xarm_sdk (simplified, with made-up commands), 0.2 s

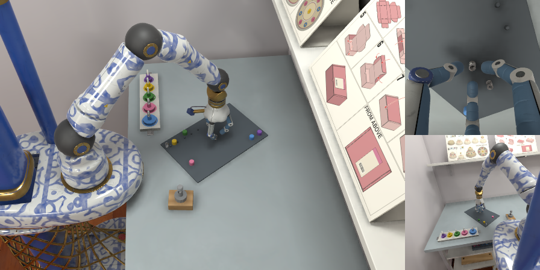R 493 194 46, 0 0 -100, 49 87 0, 30, tips 0 -23 146, 20 12 146, -19 11 146. Base. Camera 337 -819 1220, 7 65 -76, 99 -10 0
arm.set_servo_cartesian([493.3, 193.9, 46.3, 180.0, 0.0, 150.4])
arm.set_gripper_position(177)
arm.move_thumb(0.0, -22.9, 146.2)
arm.move_index(19.9, 11.6, 146.3)
arm.move_middle(-19.4, 11.3, 146.2)
base.move(0.0, 0.0, 0.0)

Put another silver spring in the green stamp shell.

arm.set_servo_cartesian([493.2, 194.0, 43.2, 180.0, 0.1, 150.4])
arm.set_gripper_position(176)
arm.move_thumb(0.0, -22.6, 146.1)
arm.move_index(20.0, 11.5, 146.3)
arm.move_middle(-19.7, 11.3, 146.2)
